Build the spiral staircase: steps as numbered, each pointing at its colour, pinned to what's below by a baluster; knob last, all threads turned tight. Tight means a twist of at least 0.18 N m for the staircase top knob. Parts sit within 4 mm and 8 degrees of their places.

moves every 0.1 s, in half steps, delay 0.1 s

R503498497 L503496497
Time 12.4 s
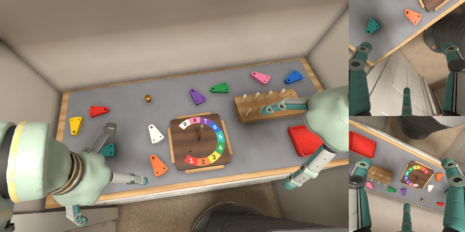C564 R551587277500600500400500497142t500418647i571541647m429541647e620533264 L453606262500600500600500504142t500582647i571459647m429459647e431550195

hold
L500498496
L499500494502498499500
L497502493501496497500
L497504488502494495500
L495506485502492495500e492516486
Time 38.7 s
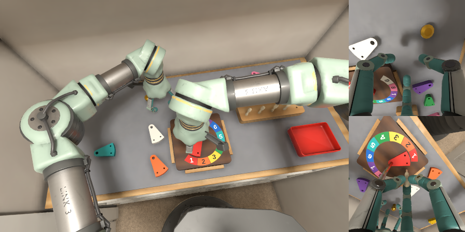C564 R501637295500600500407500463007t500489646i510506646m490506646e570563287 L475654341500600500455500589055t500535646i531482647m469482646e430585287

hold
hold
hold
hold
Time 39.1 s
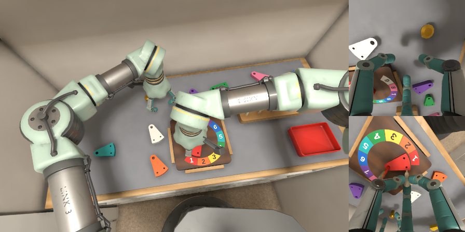C564 R501645295500600500407500463007t500489646i510506646m490506646e569568289 L475654341500600500455500589055t500535646i531482647m469482646e430585287

hold
hold
R504498498 L504496498
R505498498 L505496498
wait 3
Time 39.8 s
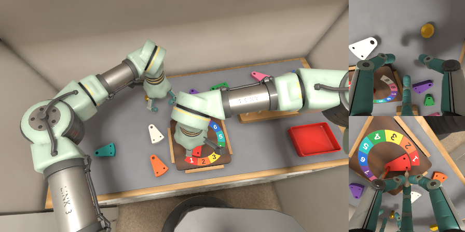C564 R501645295500600500407500463007t500489646i510506646m490506646e570568289 L475654341500600500455500589055t500535646i531482647m469482646e430585287

hold
R503500497
R505502496501500502500
R506506495i486491491m515490490
R506508495502500504500
R506510495
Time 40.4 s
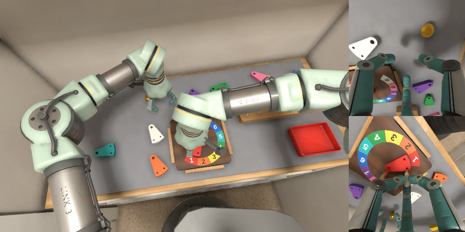C564 R502646295500600500407500463007t500489646i510506646m490506646e570569289 L476654341500600500455500589055t500535646i531482647m469482646e430585287

R505512496
R503512497
R504512498
R503512497
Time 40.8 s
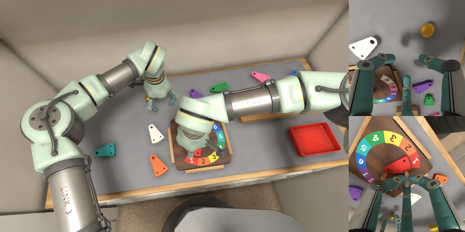C564 R502648295498600501407499463007t500488646i510505646m490505646e571570289 L476654341500600500455500589055t500535646i531482647m469482646e430585287

R505512496
R505514496
R504514498
R502512499
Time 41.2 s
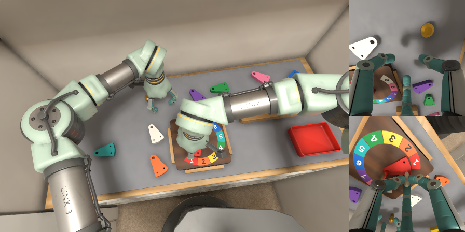C564 R503650294498600501407499463007t500488646i510505646m490505646e571572290 L476654341500600500455500589055t500535646i531482647m469482646e430585287

R500512500
R499508498
hold
R501500497
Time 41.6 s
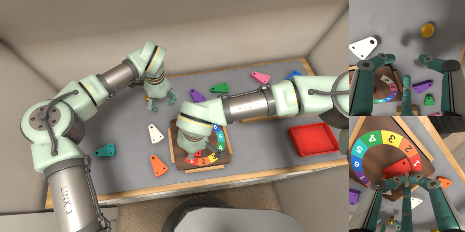C564 R503653295499600501407499463007t500488646i510505646m490505646e571574290 L476654341500600500455500589055t500535646i531482647m469482646e430585287

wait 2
Rt500506497i492496496m508495496
Rt500501500i499500500m501500500
Rt500498500i501501500m499501500
Rt500497500i502501500m498501500
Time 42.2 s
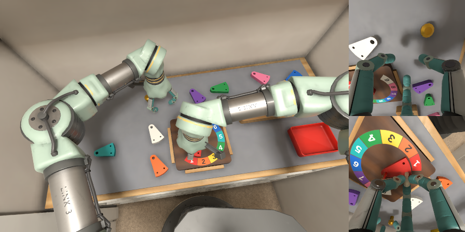C564 R502653295498600501407499463009t500487647i511506647m489506647e571574290 L476654341500600500455500589055t500535646i531482647m469482646e430585287

Rt500496499i503502499m497502499
Rt500494500i506503500m495503500
Ri505503500m495503500
hold
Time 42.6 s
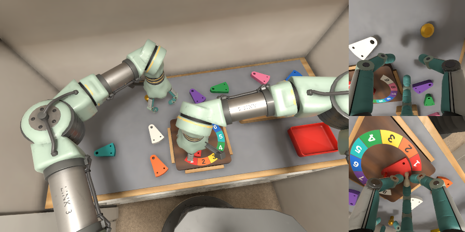C564 R502653295498600501407499463018t500482646i515508646m486508646e571574290 L476654341500600500455500589055t500535646i531482647m469482646e430585287

hold
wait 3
R502484499
R502464499
R504434498
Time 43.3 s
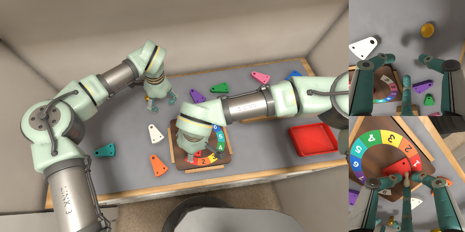C564 R502653295499600501407499463023t500480646i517510646m483510646e571574290 L476654341500600500455500589055t500535646i531482647m469482646e430585287

R506412499
R513392500 L501498484501496502500
R521380508 L501500460501486502500
R543380518499500498500 L501502425503470501500
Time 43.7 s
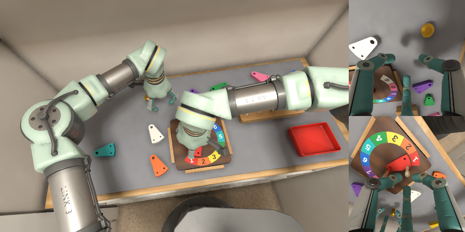C564 R503641295498600501407499463024t500480646i517510646m483510646e572566288 L476654341500600500454500589055t500535646i531482647m469482646e430585287

R570388532 L500504388503454501500
R592428542 L498506360503440501500
R601484548499500498500 L497508343503434501500
R589532541 L498510336504430500500
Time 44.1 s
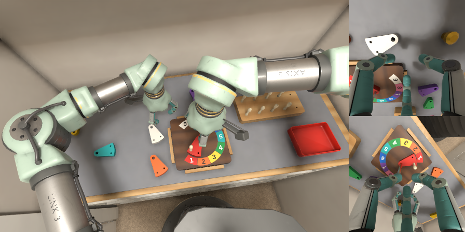C564 R512624300499600501407499463024t500480646i517510646m483510646e581555285 L475655326499600502437498578055t500535646i531482647m469482646e421587281

R564554530 L499510333504428500500
R535548515 L497510334504428500500
L496508341504432500500
R504512500 L496508361504442498500
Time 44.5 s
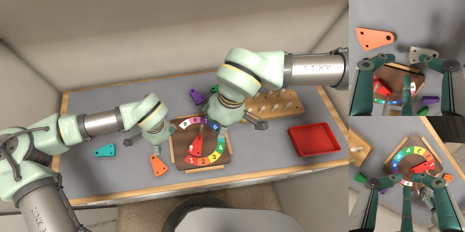C564 R523630305500600500407500463024t500480646i517510646m483510646e590559285 L474657300498600504412496548055t500535646i531482647m469482646e410591273

L499506391502454499500e481518482
L500502428502468499500
L502500462
hold
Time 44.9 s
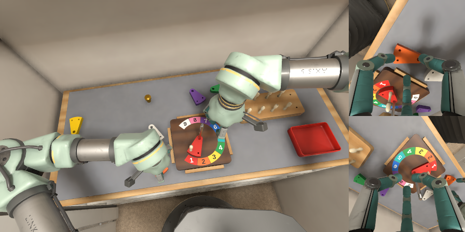C564 R524631306500600500407500463024t500480646i517510646m483510646e591560286 L473658281497600506402496522055t500535646i531482647m469482646e406594269

hold
hold
hold
L502514499
L502532499
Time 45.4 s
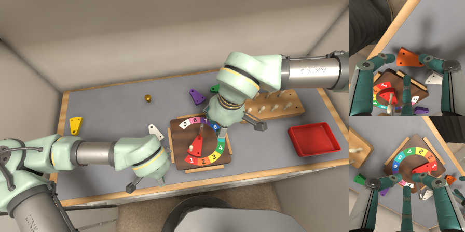C564 R524631306500600500407500463024t500480646i517510646m483510646e591560286 L474658279497600506402496518055t500535646i531482647m469482646e406595269

L503546497
L503546497
L503532497
hold
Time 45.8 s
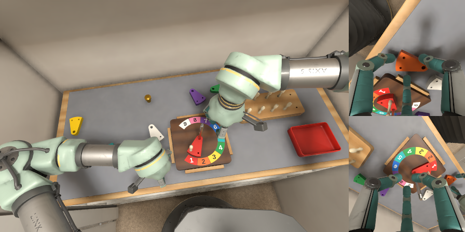C564 R524631306500600500407500463024t500480646i517510646m483510646e591560286 L474664279497600505402496518055t500535646i531482647m469482646e407598269

L501504497
hold
hold
R522502510 Lt500497500i496502500m503502500
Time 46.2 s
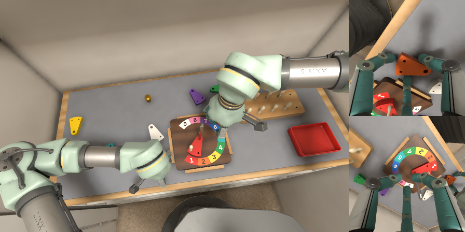C564 R524631306500600500407500463024t500480646i517510646m483510646e591560286 L474667279497600506402496518055t500535646i531482647m469482646e407600269

R544506524 Lt500496500i496503500m504502500
R577512544500498500500 Li496503500m504502500
R602518559 Lt500496500i496503500m504502500
R620522571500496500500 Lt500496500i496503500m504502500
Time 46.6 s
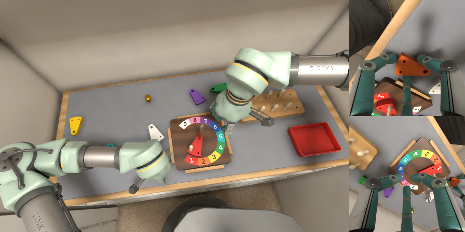C564 R531633310500600500407500462024t500480646i517510646m483510646e595560286 L473667279497600506402496518047t500532646i527485647m472484646e407600269

R629524575500496500500 Lt500499500i495502500m501501500
R632524578500496500500 Lt500499500i496502499m503502499
R633524580500496500500 L502494499t500494498i490505496m509506496
R633524580502496499500 L504470500500502500500t500488496i485508493m516509493
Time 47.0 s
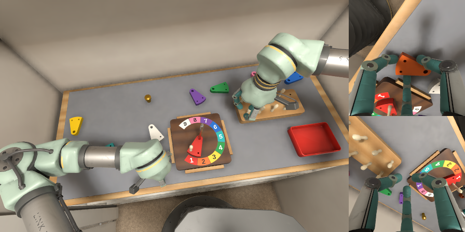C564 R551637322500600500408500460024t500480646i517510646m483510646e607564284 L474667279497600506402496518045t500531647i525486647m473485647e406600269

R633524580502496499500 L512442503498504501500t500487495i484508493m517509493
R635524579502496499500 L542408514500512500500
R634524577 L571388525500520500500m516510494
R629524575500496500500 L597374535500528500500
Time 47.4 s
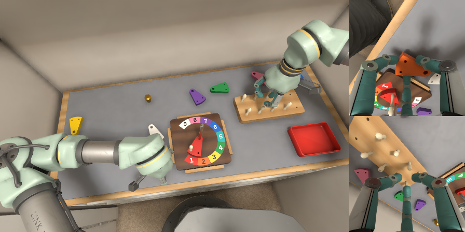C564 R572641336500600500409500458024t500480646i517510646m483510646e616568282 L477658281497600505402496522041t500529646i524487646m475485646e408596271

R619522569 L610370538498532501500e604408574
R596516555 L615368540498534501500e609402565
R568512539502498499500 L617370539499536498500
R538504520 L614374538499536498500
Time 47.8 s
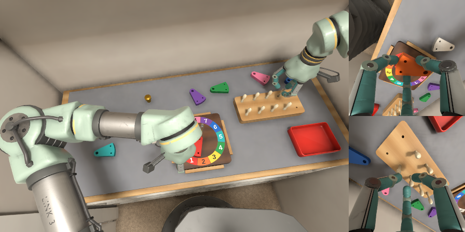C564 R590645347499600499410499457024t500480646i517510646m483510646e618573282 L494638287497600505408496538041t500529646i524487646m475485646e423582282

R517500508 L606386535499532498500
L580430527500524500500
L554478517500516500500
L526506508
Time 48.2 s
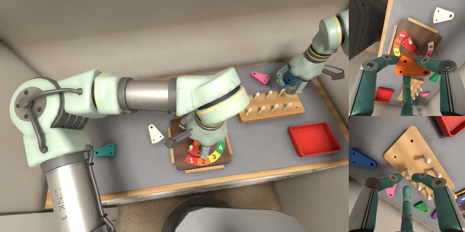C564 R594645349499600500410500456024t500480646i517510646m483510646e618575282 L510622293499600505415496553041t500529646i524487646m475485646e440569288

L511510504
L502504499502502499500i484506494m516511493
hold
hold
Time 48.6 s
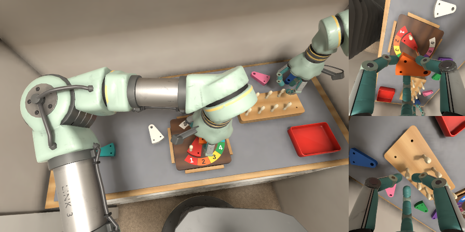C564 R594646349500600500410500456024t500480646i517510646m483510646e618575282 L512623294499600505417496556041t500529646i524487646m474485646e443569289

hold
hold
L497498499
R497498497 L496498500
hold
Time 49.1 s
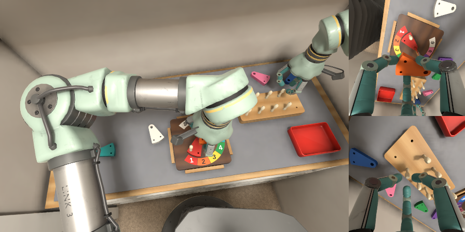C564 R594645349500600500410500456024t500480646i517510646m483510646e618575282 L512623294499600505417496556041t500529646i523487646m474485646e443569289

hold
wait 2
R498500496 L498500496
R498504496 L497504499501498497500
R498508496 L497506499
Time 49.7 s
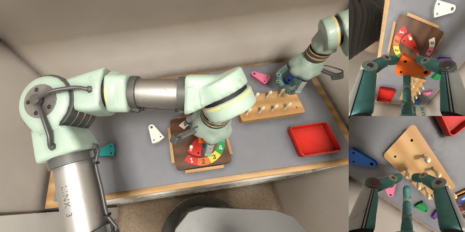C564 R593646349500600500410500456024t500480646i517510646m483510646e618575283 L512623294499600506417496556041t500529646i523487646m474485646e443569289

R498508496 L497508499
R498510496 L497510499
R498510496 L499510498
R500512496 L499510498
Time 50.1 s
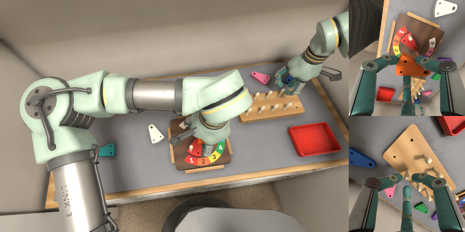C564 R593647349500600500410500456024t500480646i517510646m483510646e618576283 L512625294500600506417497555041t500529646i523487646m474485646e442571289

R500510496 L499510498
R498510496 L498510496
R499510498 L498510496
R499512498 L498510496
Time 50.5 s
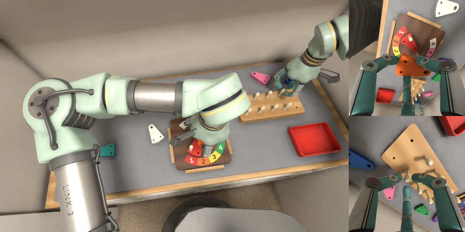C564 R593650349500600500410500456024t500480646i517510646m483510646e618577283 L512627294500600506417497555041t500529646i523487646m474485646e442572289

R499512498 L499512498
R498510496 L499512498
R498510496 L499510498i485505495m516511493
R498508496 L499508498
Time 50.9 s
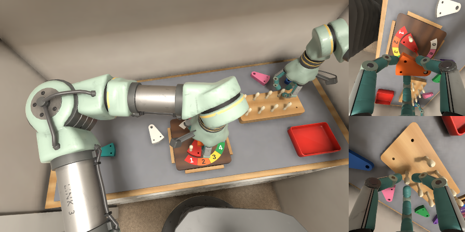C564 R593652349500600500410500456024t500480646i517510646m483510646e618579283 L512629294500600506417497555041t500529646i523487646m474485646e442573290

hold
hold
hold
hold
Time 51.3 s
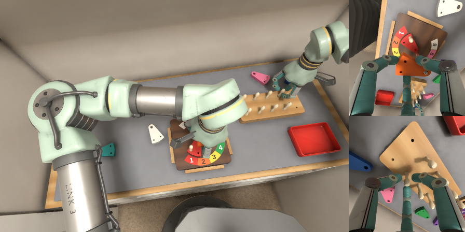C564 R593653349500600500410500456024t500480646i517510646m483510646e618579283 L512631294500600506417497555041t500529646i523486646m474485646e442574290

L499522498
L499548498
L498578496
L498594496
L498602496
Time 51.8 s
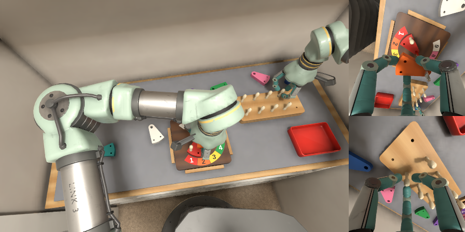C564 R593653349500600500410500456024t500480646i517510646m483510646e618579283 L512637294500600506417497555041t500529645i523486646m474485646e442578291

L498602496
L499590498
L499574498
L499546498
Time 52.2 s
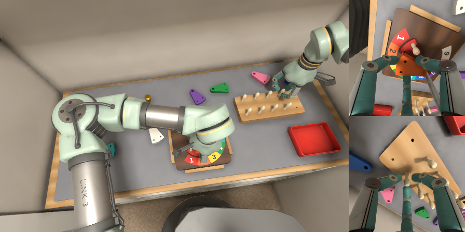C564 R593653349500600500410500456024t500480646i517510646m483510646e618579283 L512653294500600506417497555041t500529645i523486646m474485646e442590292

hold
hold
hold
Lt499489497i486506495
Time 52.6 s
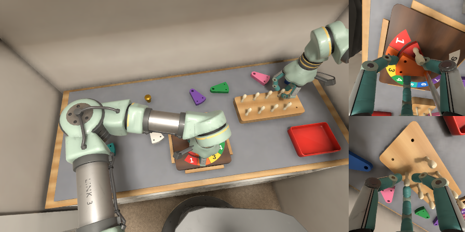C564 R593653349500600500410500456024t500480646i517510646m483510646e618579283 L512659294500600506417497555041t500529645i523486646m474485646e442594292

hold
Rt500505500i496498500m504498500 Lt500495499i493503498m508506497
Lt500500499i499500500m500500501
Rt500505500i496498500m504498500 Lt500501499i501499500m499499500
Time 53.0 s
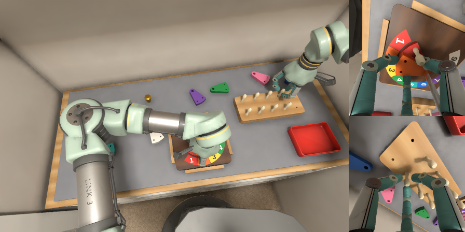C564 R593653349500600500410500456020t500482647i516509646m484509647e618579283 L512659294500600506417497555042t500529646i524486647m474485646e442594292

Rt500505500i496498500m504497500 Lt500502500i502498500m498499500
Rt500505500i496498500m504497500 Lt500503500i503498499m497499499
Rt500505500i496497500m504497500 Lt500504500m497499499
Rt500501500i500499500m501500500 Lt500503500i504498500m498499500
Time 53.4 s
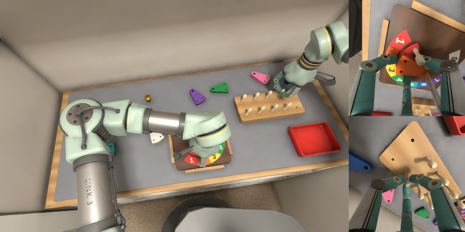C564 R593653349500600500410500456010t500488647i512507647m488507647e618579283 L512659294500600506417497555048t500532646i526485646m471484646e442594292

Rt500505497i494496496m507496496 Li504498500m499499500
Rt500509494i488493492m513493492 Lt500501501
Rt500513492i483491489m517490489
Rt500512493i485491490m516491490
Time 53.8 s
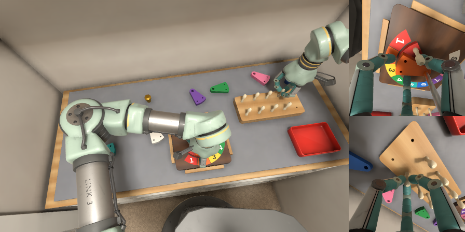C564 R593653349500600500410500456007t500489646i511506646m490506646e618579283 L512659294500600506417497555054t500535646i530483646m470483646e442594292

Rt500511494 Lt500501500
L499484498
Ri485492491 L499462498
L498436496
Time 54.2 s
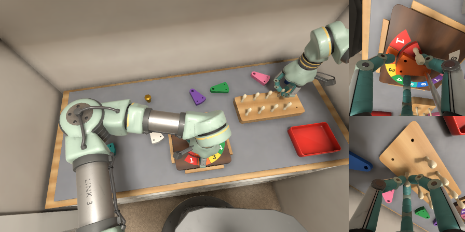C564 R593653349500600500410500456007t500490646i510506646m490506646e618579283 L512658294500600506417497555055t500536647i530482646m470483646e442594292

L497416493
L478416475
L448428444500502500500
R498484496 L408450443498510501500
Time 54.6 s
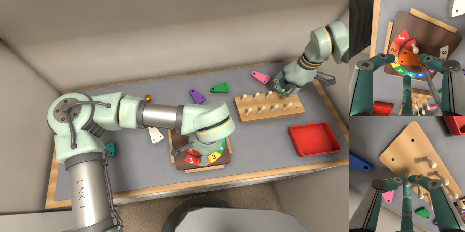C564 R593653349500600500410500456007t500490646i510506646m490506646e618579283 L510646293500600506417497555055t500536646i530482646m470483646e441586291

R498464496 L375472476498520501500
R498440496 L355488524496530502500
R498424496 L352498565496536502500
R487414491499494498500 L356502590495540502500
